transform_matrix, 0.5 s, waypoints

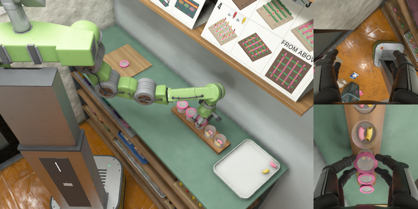R 74 -701 77, 12 10 -99, -65 76 0, 42, tips 19 -29 146, 18 29 146, -18 29 146, -18 -30 146. L 315 368 67, 0 0 -100, 0 -100 0, 126, tips 18 74 147, 18 -74 147, -18 -74 147, -18 74 147. Base. Camera -843 -508 1333, 63 3 -78, 2 -100 -1
right matrix: -0.753 -0.646 0.120 0.074 -0.638 0.763 0.104 -0.701 -0.158 0.002 -0.987 0.077; gripper: 0.042; thumb: 0.019 -0.029 0.146; index: 0.018 0.029 0.146; middle: -0.018 0.029 0.146; ring: -0.018 -0.030 0.146
left matrix: 1.000 -0.001 0.000 0.315 -0.001 -1.000 0.002 0.368 0.000 -0.002 -1.000 0.067; gripper: 0.126; thumb: 0.018 0.074 0.147; index: 0.018 -0.074 0.147; middle: -0.018 -0.074 0.147; ring: -0.018 0.074 0.147
base: 0.000 0.000 0.000

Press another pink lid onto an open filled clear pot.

right matrix: -0.757 -0.647 0.093 0.080 -0.642 0.763 0.075 -0.696 -0.120 -0.002 -0.993 0.073; gripper: 0.027; thumb: 0.019 -0.009 0.140; index: 0.020 0.001 0.136; middle: -0.016 0.001 0.136; ring: -0.016 -0.003 0.137
left matrix: 1.000 0.000 -0.001 0.316 0.000 -1.000 0.000 0.368 -0.001 0.000 -1.000 0.067
